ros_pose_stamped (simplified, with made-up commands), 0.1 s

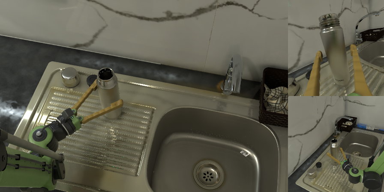R 703 -9 126, 84 -55 0, -55 -84 0, 96. Camera 107 -288 1103, 52 14 -84, 24 -97 -2
pose: {position: {x: 0.7035, y: -0.0089, z: 0.1257}, orientation: {x: 0.679, y: -0.203, z: 0.676, w: 0.203}}
gripper: {position: 0.0960}

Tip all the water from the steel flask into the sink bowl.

pose: {position: {x: 0.7034, y: -0.0086, z: 0.1254}, orientation: {x: 0.679, y: -0.203, z: 0.676, w: 0.203}}
gripper: {position: 0.0560}
